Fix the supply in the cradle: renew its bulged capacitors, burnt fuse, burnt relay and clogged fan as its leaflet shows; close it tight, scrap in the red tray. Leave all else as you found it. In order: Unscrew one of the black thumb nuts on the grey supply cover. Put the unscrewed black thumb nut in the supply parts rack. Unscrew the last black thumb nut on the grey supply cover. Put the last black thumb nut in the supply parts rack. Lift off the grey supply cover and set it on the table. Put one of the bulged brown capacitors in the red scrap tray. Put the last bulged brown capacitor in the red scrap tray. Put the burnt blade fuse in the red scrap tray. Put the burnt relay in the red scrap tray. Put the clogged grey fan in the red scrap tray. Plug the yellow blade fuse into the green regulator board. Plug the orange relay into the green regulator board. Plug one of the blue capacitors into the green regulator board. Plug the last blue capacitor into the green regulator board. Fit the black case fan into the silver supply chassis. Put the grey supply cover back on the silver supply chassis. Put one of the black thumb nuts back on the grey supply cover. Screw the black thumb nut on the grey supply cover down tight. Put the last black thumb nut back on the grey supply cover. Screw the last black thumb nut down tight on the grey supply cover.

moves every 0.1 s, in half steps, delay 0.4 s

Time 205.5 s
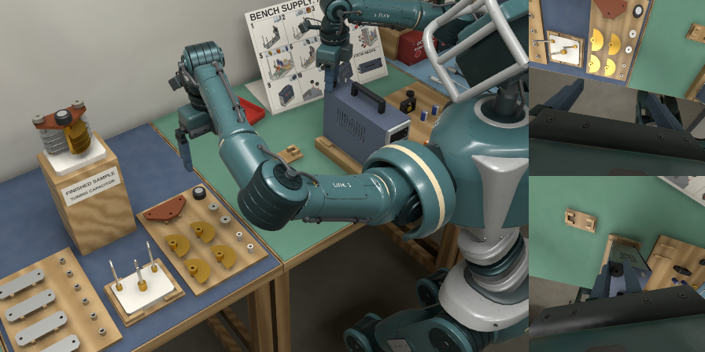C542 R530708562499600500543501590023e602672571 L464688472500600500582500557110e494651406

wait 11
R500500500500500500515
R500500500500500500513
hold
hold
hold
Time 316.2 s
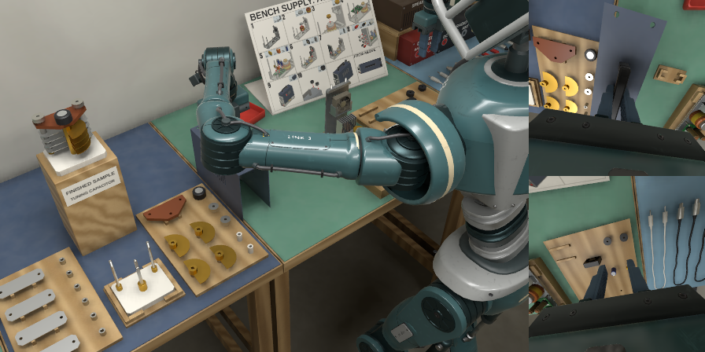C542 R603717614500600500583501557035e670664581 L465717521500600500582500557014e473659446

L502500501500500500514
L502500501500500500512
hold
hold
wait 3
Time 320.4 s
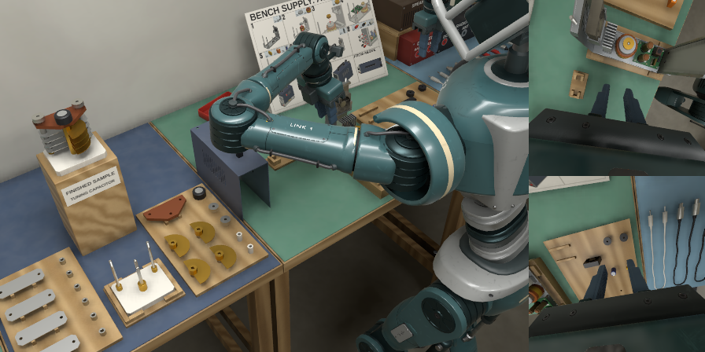C542 R603717614500600500583501556035e670664581 L528713535523596514558498418026e476662464

L552538499501520496500e511516530
L543530498501516496500
L531524497501512498500
L522518500501508498500
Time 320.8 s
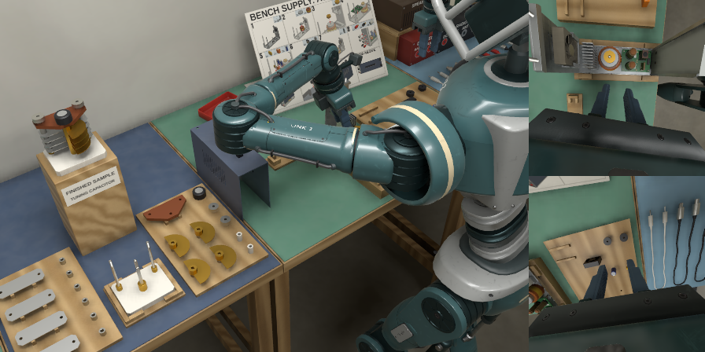C542 R603717614500600500583501557035e670664581 L539720536530595512537500407026e478667470

L511508502
hold
hold
L500500500
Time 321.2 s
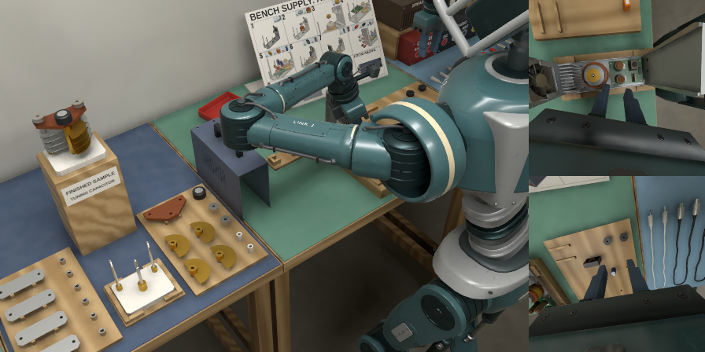C542 R603717614500600500582500557035e670663581 L547726536533594509526500404026e480670475

L503504499
L506508499500500500503
L508510498
L508510498500500500497
L507510497
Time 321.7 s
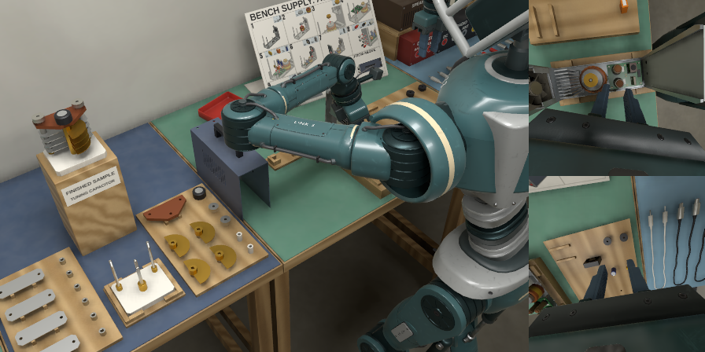C542 R603717614500600500582501557035e670663581 L548727536533594509526500403026e480671475

L506510499
L506510499
L503510499
L503510499
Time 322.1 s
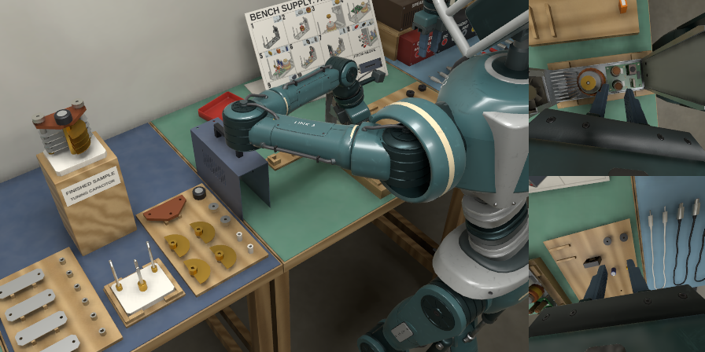C542 R603717614500600500583501556035e670663581 L550729536533594509526500403024e481672476

L503512499
L501512498
L500512500
L499512502
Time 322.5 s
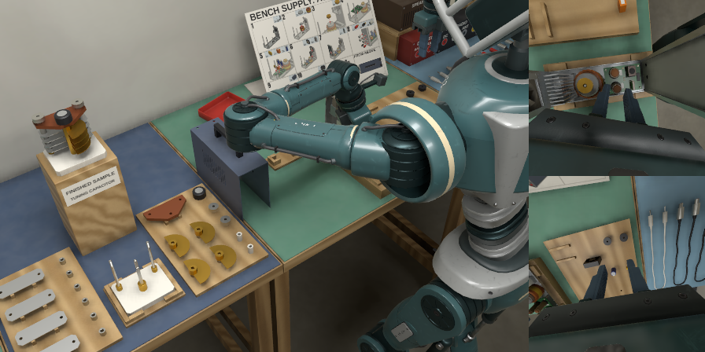C542 R603717614500600500583501556035e670663581 L551731535533594509526500403024e481673477

L501512503
L500510500
L501510498
L501510498
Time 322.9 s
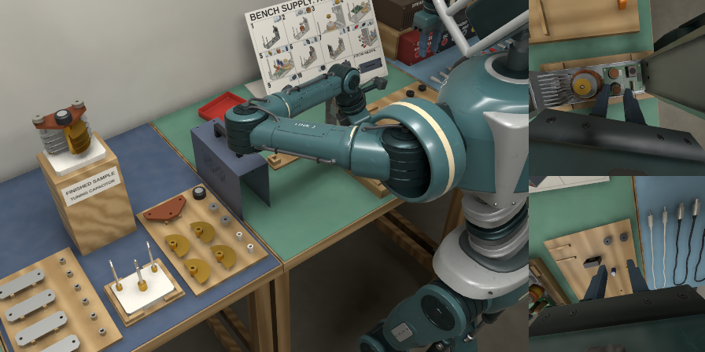C542 R603717614500600500583501557035e670663581 L551734535533594509526500403024e481674477

hold
hold
hold
L500498500500500500476
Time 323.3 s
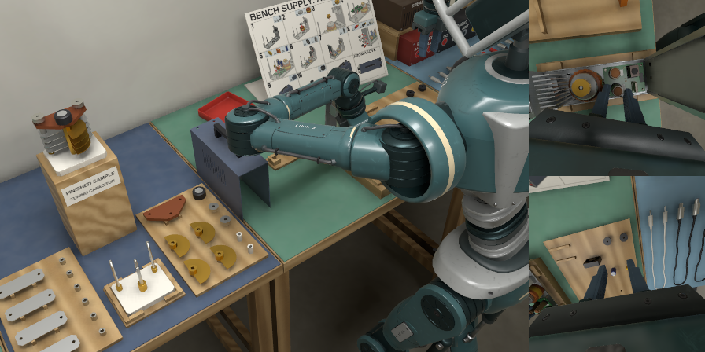C542 R603717614500600500583501557035e670663581 L551736535533594509526500403024e481676477

hold
hold
hold
hold
hold
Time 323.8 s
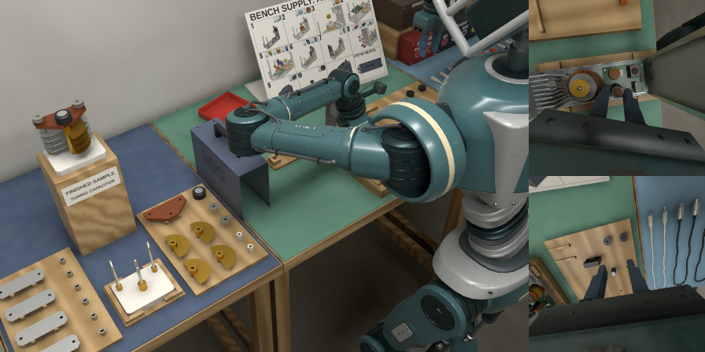C542 R603717614500600500583501557035e670663581 L551737535533594509526500403017e481676477

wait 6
L498500499
L498498499
L497496501
L498494499
L497492501
L497492501
L497496501
L498496499
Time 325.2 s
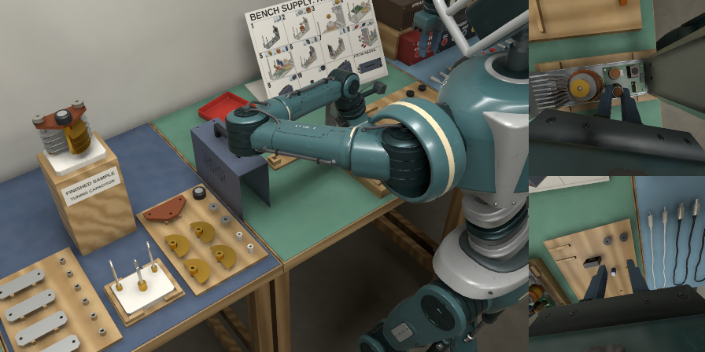C542 R603717614500600500583501557035e670663581 L551736535533594509526500403016e481676477

L499494497
L500494500
L502496501
L502496501
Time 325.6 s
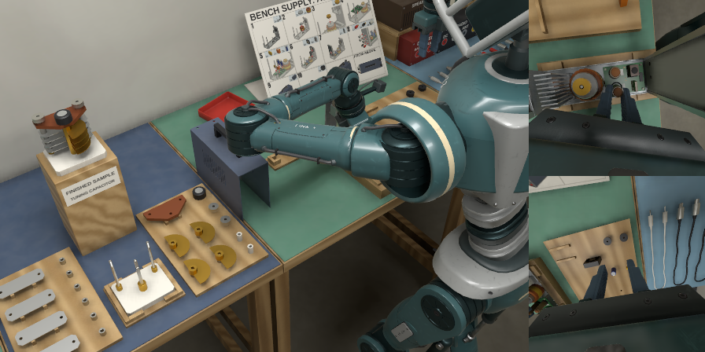C542 R603717614500600500582501557035e670663581 L551735535533594509526500403016e481675476

L500494500
L500494500
L500494500
L502492501
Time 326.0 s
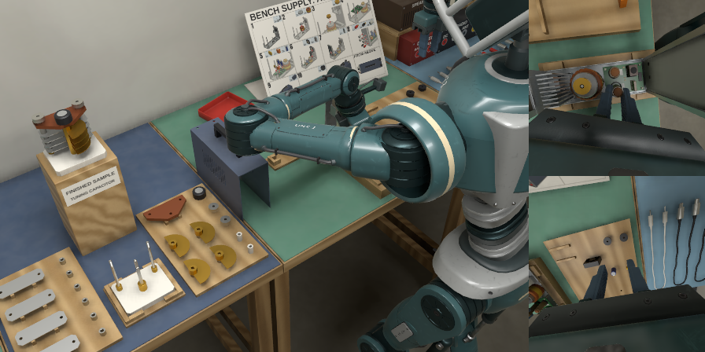C542 R603717614500600500583501557035e670663581 L551734535533594509526500403016e481674476

L501490503
L501490503
L500490500
L500492500
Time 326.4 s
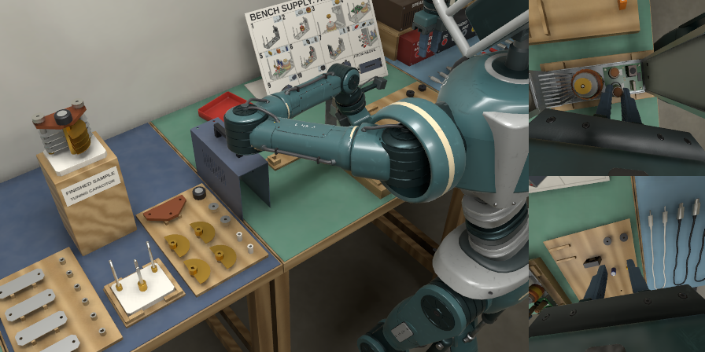C542 R603717614500600500583501557035e670663581 L551732535533594509526500403016e481674476

L500492500
L500490500
L500492500
hold
